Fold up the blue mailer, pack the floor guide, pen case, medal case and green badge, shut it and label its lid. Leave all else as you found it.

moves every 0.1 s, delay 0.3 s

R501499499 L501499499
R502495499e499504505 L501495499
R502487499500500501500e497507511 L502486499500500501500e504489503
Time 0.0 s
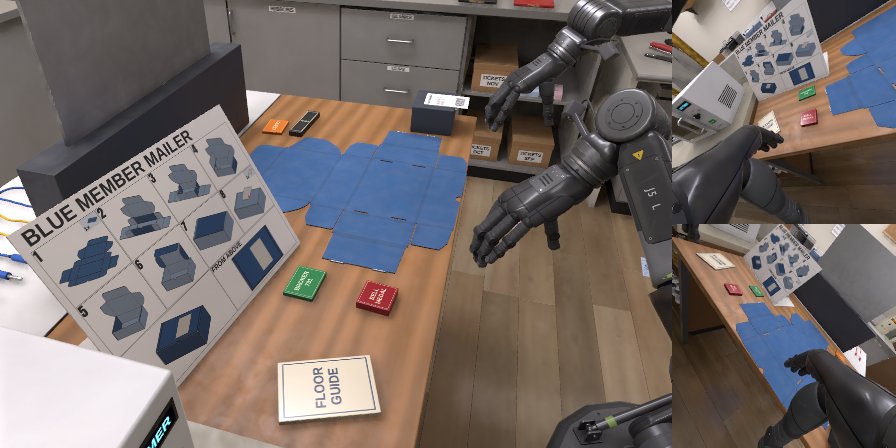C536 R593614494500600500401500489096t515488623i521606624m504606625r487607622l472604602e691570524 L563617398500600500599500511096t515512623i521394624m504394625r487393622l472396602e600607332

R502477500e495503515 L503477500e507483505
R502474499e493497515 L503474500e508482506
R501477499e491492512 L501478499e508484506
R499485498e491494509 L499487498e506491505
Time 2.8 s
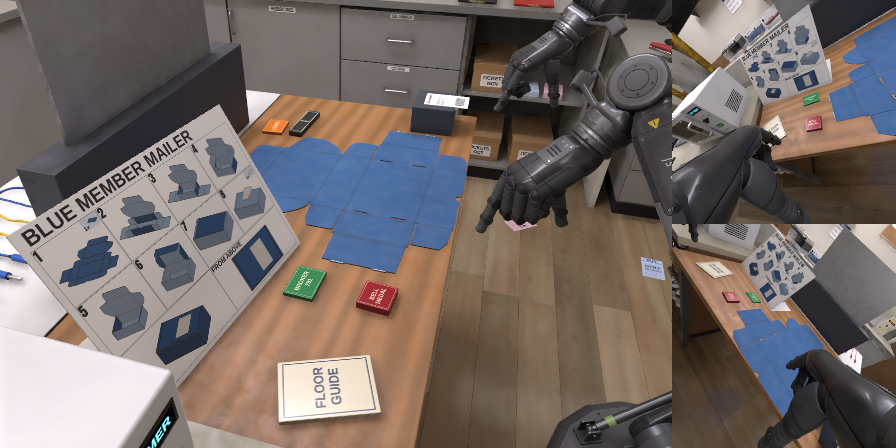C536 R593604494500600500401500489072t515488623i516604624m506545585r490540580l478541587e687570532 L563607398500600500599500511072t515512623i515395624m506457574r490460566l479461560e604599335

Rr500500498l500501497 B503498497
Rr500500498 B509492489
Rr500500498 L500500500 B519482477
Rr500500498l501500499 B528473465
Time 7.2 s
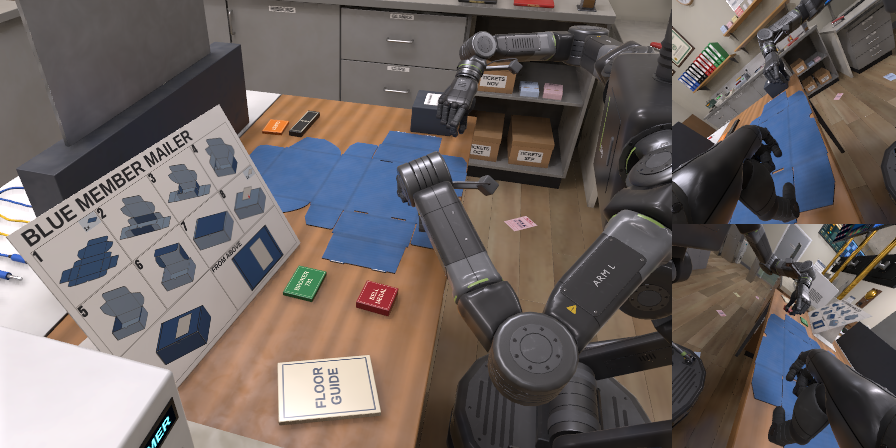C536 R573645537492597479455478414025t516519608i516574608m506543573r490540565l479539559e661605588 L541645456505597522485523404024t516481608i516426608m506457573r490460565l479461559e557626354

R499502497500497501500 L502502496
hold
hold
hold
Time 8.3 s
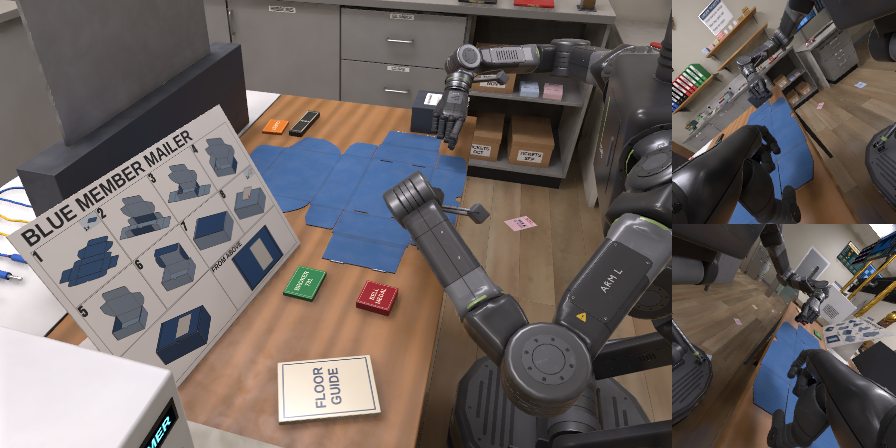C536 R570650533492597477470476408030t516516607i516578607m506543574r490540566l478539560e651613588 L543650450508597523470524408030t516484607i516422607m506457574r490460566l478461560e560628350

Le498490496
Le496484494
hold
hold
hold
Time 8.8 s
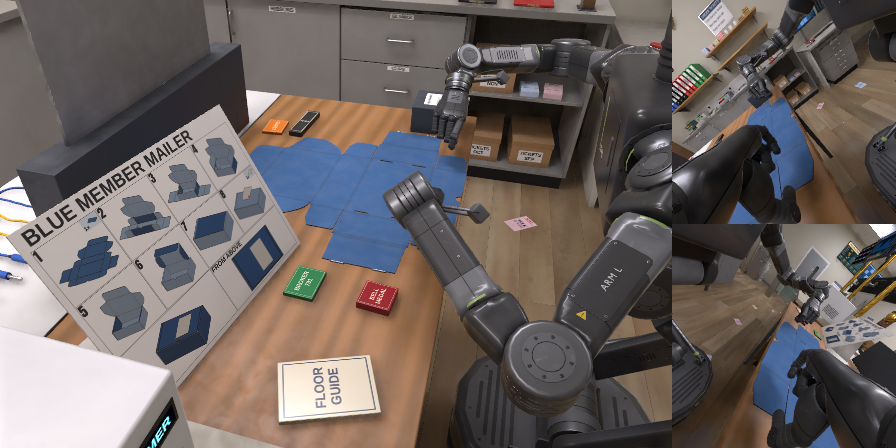C536 R570649533492597477470476408030t516516607i516578607m506543574r490540566l478539560e651613588 L543650450508597523470524408030t516484607i516422607m506457574r490460566l478461560e560626350

hold
R501509499 L501509500
R501518499 L501519501
R500520499 L501521502
R500514499 L501514501
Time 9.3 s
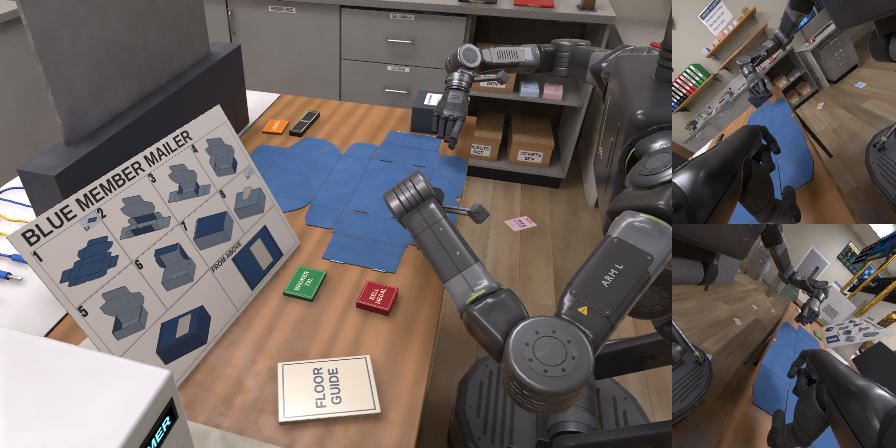C536 R570650533492597477470476408030t516516607i516578607m506543574r490540566l478539560e651613588 L543650450508597523470524408030t516484607i516422607m506457574r490460566l478461560e559624349

R500507499 L501506500
hold
L501504500500500500500
Le500498499
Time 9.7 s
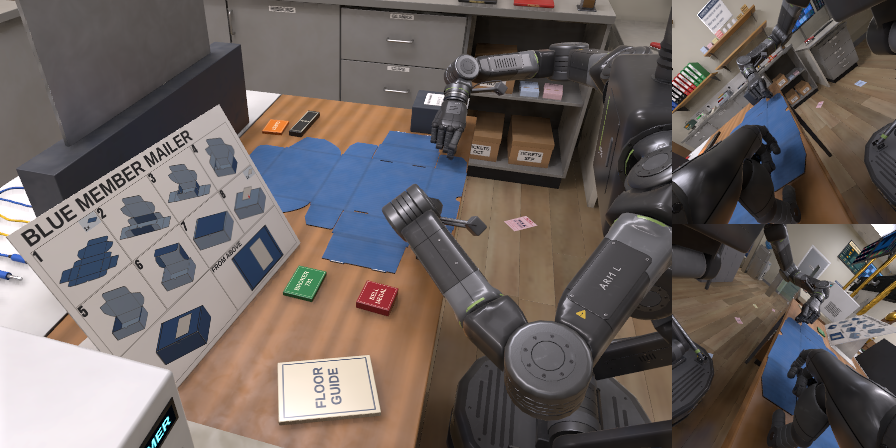C536 R570656532492597477470476408030t516516607i516578607m506543574r490540566l478539560e651615587 L543656451508597523470524408029t515484607i516422607m506457574r490460566l478461560e560626349

hold
Lt502502501
Rt501499500
R499501497 L501503502
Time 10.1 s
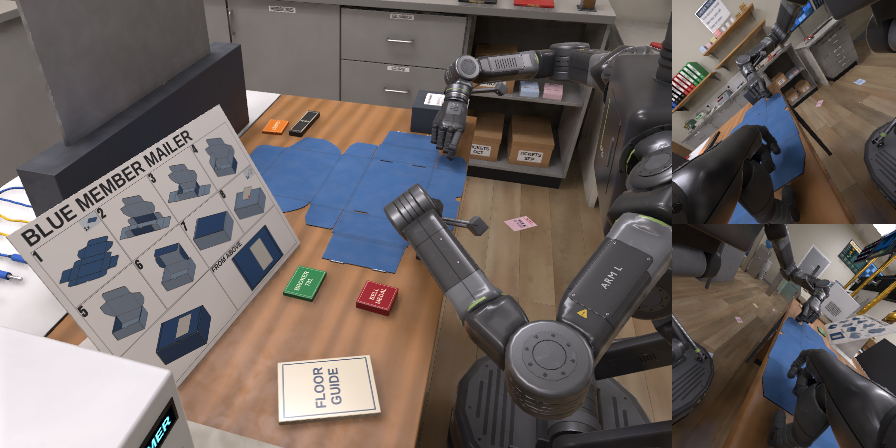C536 R570657533492597478470476408030t515516607i516578607m506543574r490540566l478539560e651615587 L543656451507597523470524408029t515483607i516422607m506457574r490460566l478461560e560626349

R498500493 L502503505
R498500490 L503503507
R498500491 L504503508
R499498493t500499500 L504501507
R499496496 L503499504
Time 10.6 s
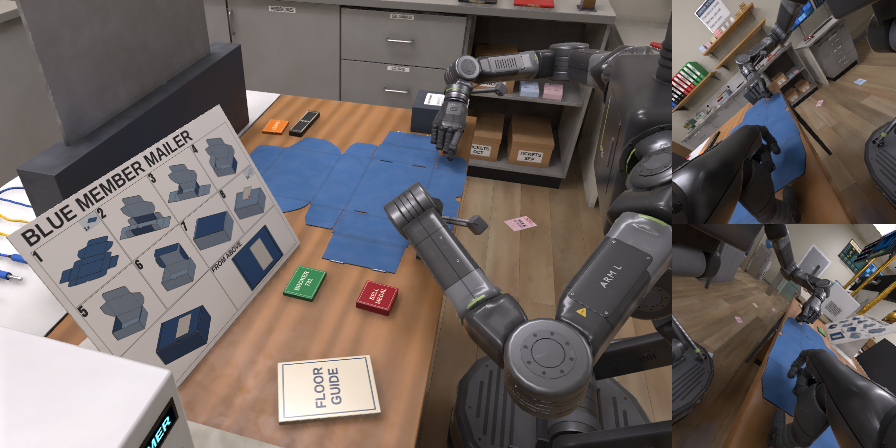C536 R570656532492597478470476408030t516516607i516578607m506543574r490540566l478539560e651615587 L543656451507597522470523408031t516485607i516422607m506457574r490460566l478461560e560625350

R499492496498500500500 L503494504502501499500
R499487496496500501500e500495501 L503489504504501499500t501498499
R500481494495500502500t500503499 L503482505506500498500
R499477491494500502500t499504499 L504478507507500497500t499496498
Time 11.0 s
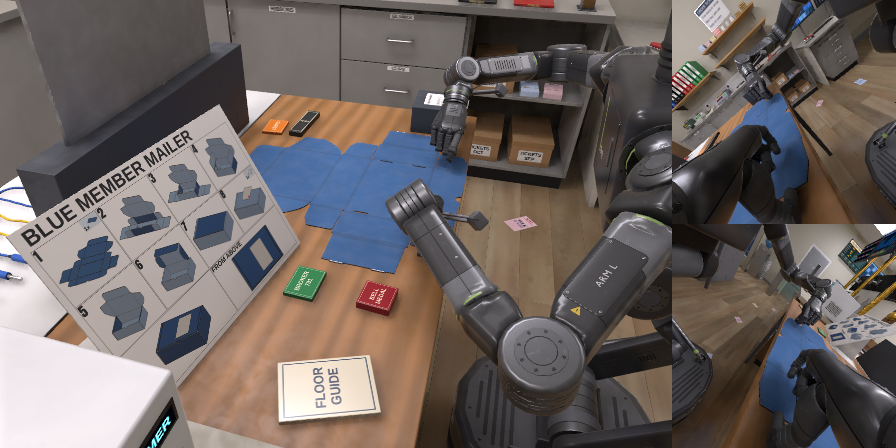C536 R569656529492597478470476408032t516514608i516578607m506543574r490540566l478539560e650616587 L543656453507597522470523408032t516487608i516422607m506457574r490460566l478461560e559626351

R498475486494500502500 L505475512506500498500t498495497
R496476482t499505498 L507476517t498494497
R494479477499499500500t499506498 L509479522500500500500t497493497
R492485474504499498500t499505498 L509485526496500501500
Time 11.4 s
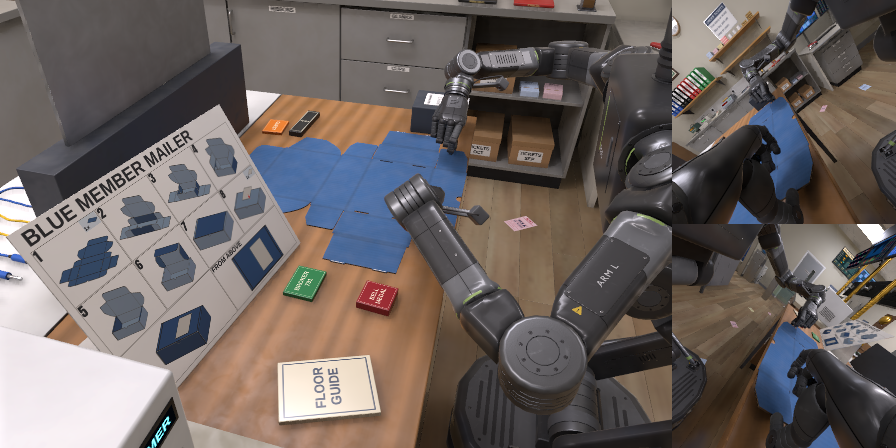C536 R569650529490596473470471409034t517512608i516578607m506543574r490540566l478539560e650614587 L544650455509596528470529409034t518488608i516422607m506457574r490460566l478461560e559625351

R491490473508502496500t500503499 L509491529492499501500
R490495473510506495500 L507495529490495502500
R489498474510511496500 L505499528489490502500t499502500
R488502475509515496500t500499500 L504503527490484502500t499503501
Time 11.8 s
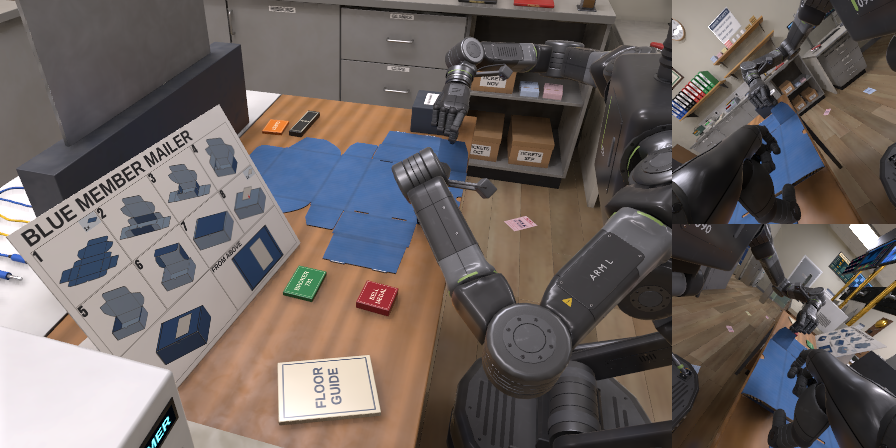C536 R567640521490596473470471409028t515518606i516578607m506543574r490540566l478539560e645614587 L546640461508596527470528409027t516481606i516422607m506457574r490460566l478461560e553624357

R488507478507520497500t500498501 L503508524493480502500t499504501
R488512482504523498500t500497501 L501513520497477501500t499504501
R489517487501524500500t500496501 L499519515499476500500t499505501
R491521491500522500500t500495501e499506498 L498522512500477500500t499506501e500511508
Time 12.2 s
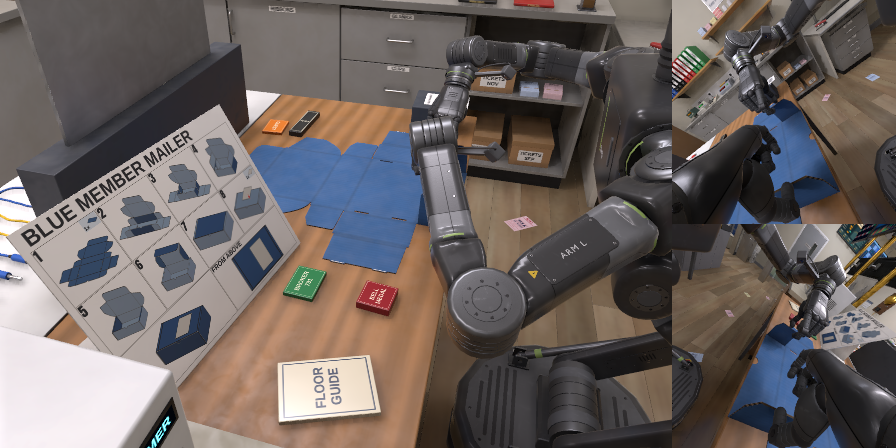C536 R562640512494599488456486411027t516519606i516578607m506543574r490540566l478539560e633613585 L549639472503599513482514403026t516480605i516422607m506457574r490460566l478461560e545621370

R494519493499521501500t500497500 L499519509500479500500
R496517496500520501500t500498500 L499517506500480501500t501502500
R497515498500517501500 L499516503501483501500
R498512499500511501500 L499513501501489501500
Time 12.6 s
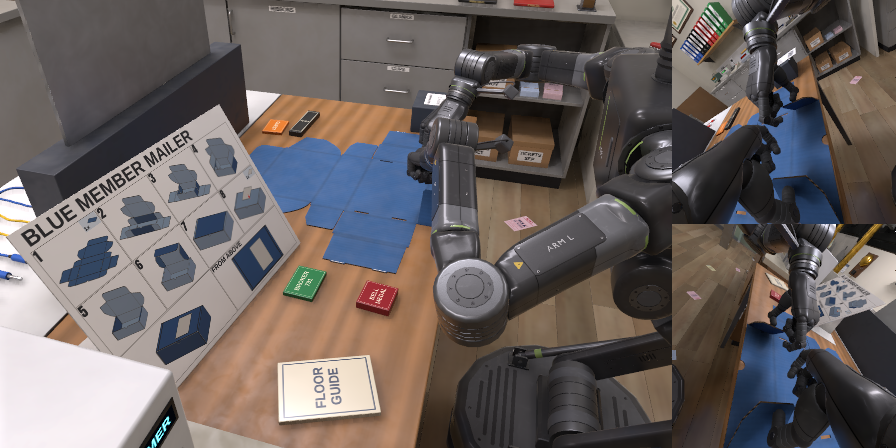C536 R558646507494600493431491429030t516516607i516578607m506543574r490540566l478539560e628615584 L548646479499600510513510401030t515485607i516422607m506457574r490460566l478461560e543623375

R499510500500506501500 L499510499500494500500t501500500
R500509500500502500500 L500509499
R501502500500499500500t499500500 L501502499500501500500
R502490500500495500500 L501490498500505500500t500499499
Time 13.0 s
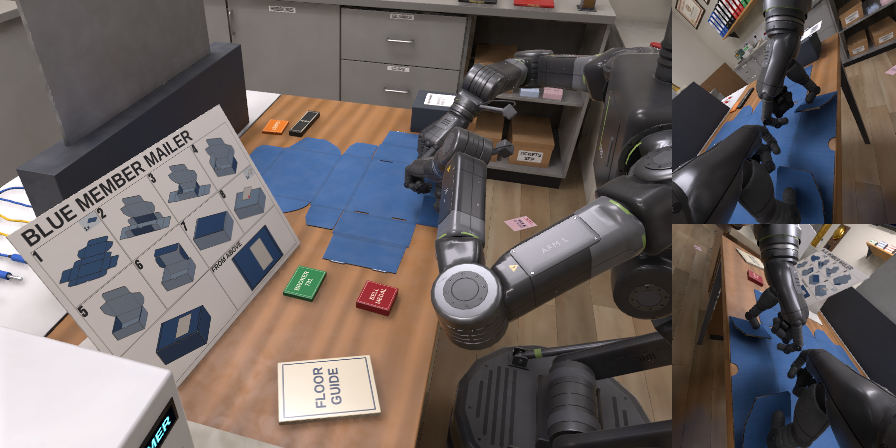C536 R556652506491599494416490446031t516514607i516578607m506543574r490540566l478539560e628618583 L547653481497599510535511407032t515486607i516422607m506457574r490460566l478461560e544628378

R505478504500490500500t500501500 L501478494501510501500
R508473509500484500500 L500473488500516501500
R509472512500478500500 L500472484500522500500
R509473512500474500500 L500473483500526499500
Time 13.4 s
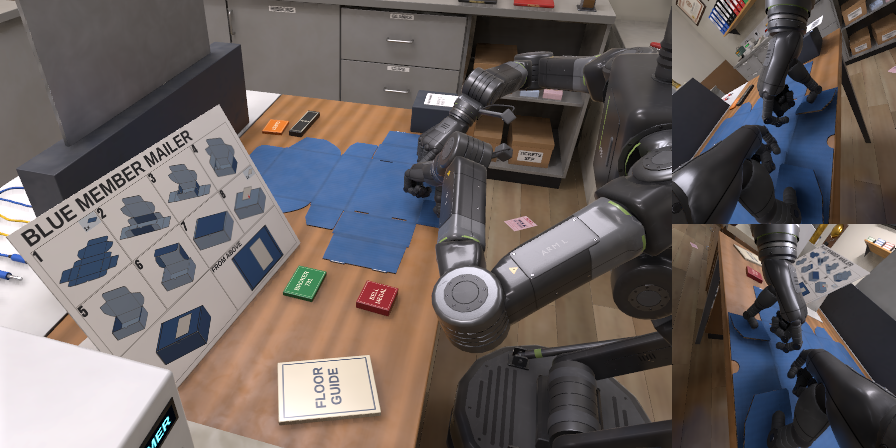C536 R556653506491599494417490446031t515515607i516578607m506543574r490540566l478539560e629619583 L547653480497600509534510407031t516486607i516422607m506457574r490460566l478461560e545628378

R507474514500472500500 L498475483500527499500
R506475518500472500500 L495476482501528500500
R500478528499475501500 L485478477502525500500
R492484541497480501500 L472483470503520499500
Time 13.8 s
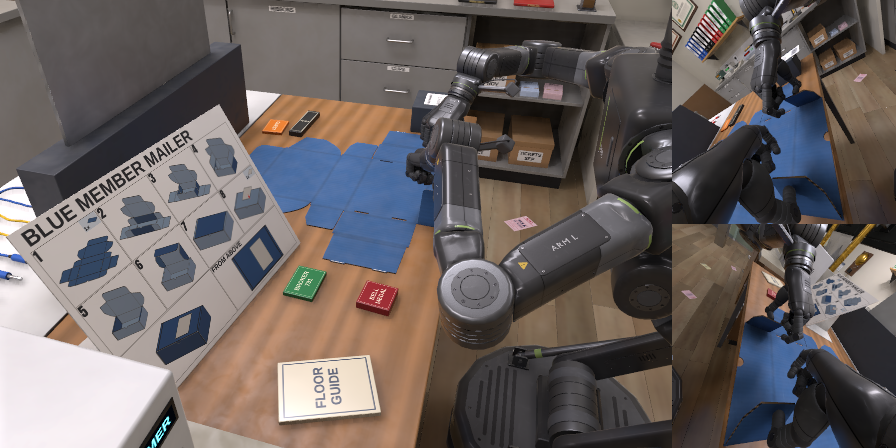C536 R559643510493599492435490425031t516515607i516578607m506543574r490540566l478539560e632612585 L547643475499599510508510401030t516484607i516422607m506457574r490460566l478461560e544620372

R484491552496487501500 L459490465503513498500
R479497556496494501500 L453497464504506498500
R476501558497498501500e495499499 L450500464504502499500
R476502558497500501500e490498498 L449502464504500499500
